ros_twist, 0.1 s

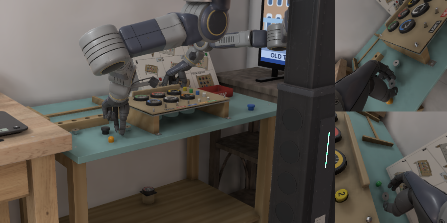R 658 -143 42, 0 0 -100, 77 64 0, 38, tips 15 20 124, 24 74 126, 6 73 125, -10 40 66, -22 39 60. L 395 277 29, 0 0 -100, -94 34 0, 18, tips 16 -29 124, 24 -62 125, 7 -63 126, -10 -40 64, -21 -39 57. Base. Camera -844 1020 500, 77 -58 -27, -60 -80 1

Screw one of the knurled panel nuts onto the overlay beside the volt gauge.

right_twist: {linear: {x: 0.000, y: 0.000, z: 0.000}, angular: {x: 0.00, y: 0.00, z: 0.00}}
right_gripper: {position: 0.038}
right_thumb: {thumb_x: 0.000, thumb_y: 0.000, thumb_z: 0.000}
right_index: {index_x: 0.000, index_y: 0.000, index_z: 0.000}
right_middle: {middle_x: 0.000, middle_y: 0.000, middle_z: 0.000}
right_ring: {ring_x: 0.000, ring_y: 0.000, ring_z: 0.000}
right_little: {little_x: 0.000, little_y: 0.000, little_z: 0.000}
left_twist: {linear: {x: -0.004, y: -0.042, z: 0.138}, angular: {x: 0.00, y: 0.00, z: 0.00}}
left_gripper: {position: 0.004}
left_thumb: {thumb_x: 0.000, thumb_y: 0.000, thumb_z: 0.000}
left_index: {index_x: 0.000, index_y: 0.000, index_z: 0.000}
left_middle: {middle_x: 0.000, middle_y: 0.000, middle_z: 0.000}
left_ring: {ring_x: 0.000, ring_y: 0.001, ring_z: -0.009}
left_little: {little_x: 0.000, little_y: 0.000, little_z: 0.000}
cmd_vel: {linear: {x: 0.000, y: 0.000}, angular: {z: 0.00}}
